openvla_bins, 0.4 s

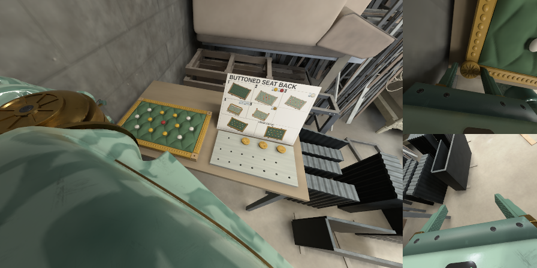R 397 788 448, 71 22 67, 10 91 -40, 110. L -487 -9 716, 0 58 81, 96 23 -16, 54. Base. Head 43 54. Camera 1478, 0 -58 -81

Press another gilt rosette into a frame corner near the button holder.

128 128 128 128 128 128 255 131 118 112 128 128 128 133 128 128 128 128 128
